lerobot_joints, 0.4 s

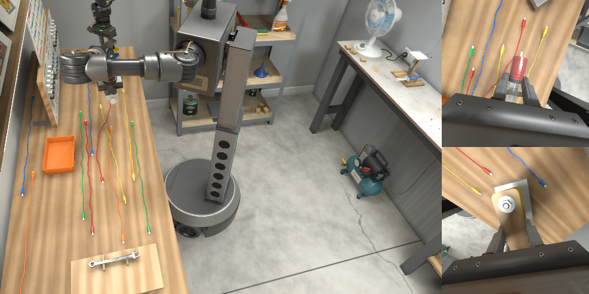R joints 100 11 -113 69 -74 17 66, 625 -155 1043, -1 0 -100, 99 -14 -1, 39. L joints 96 33 -114 123 -52 -18 -60, 467 145 991, 20 -28 -94, -81 -58 0, 27. Torso joints 839. Base. Camera -222 1304 2050, 7 -68 -73, -97 -22 12
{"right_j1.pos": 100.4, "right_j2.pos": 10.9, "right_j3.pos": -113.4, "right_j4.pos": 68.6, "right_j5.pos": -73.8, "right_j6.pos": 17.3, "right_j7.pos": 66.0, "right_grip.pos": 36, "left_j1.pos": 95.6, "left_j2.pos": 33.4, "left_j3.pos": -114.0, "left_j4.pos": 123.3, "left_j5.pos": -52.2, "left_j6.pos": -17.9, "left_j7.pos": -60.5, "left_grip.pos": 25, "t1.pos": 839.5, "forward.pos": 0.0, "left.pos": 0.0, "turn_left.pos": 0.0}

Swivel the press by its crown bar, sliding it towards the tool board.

{"right_j1.pos": 99.8, "right_j2.pos": 10.9, "right_j3.pos": -114.1, "right_j4.pos": 70.4, "right_j5.pos": -71.9, "right_j6.pos": 16.1, "right_j7.pos": 70.6, "right_grip.pos": 49, "left_j1.pos": 95.7, "left_j2.pos": 33.6, "left_j3.pos": -114.0, "left_j4.pos": 124.1, "left_j5.pos": -52.3, "left_j6.pos": -18.4, "left_j7.pos": -60.1, "left_grip.pos": 17, "t1.pos": 839.9, "forward.pos": 0.0, "left.pos": 0.0, "turn_left.pos": 0.0}
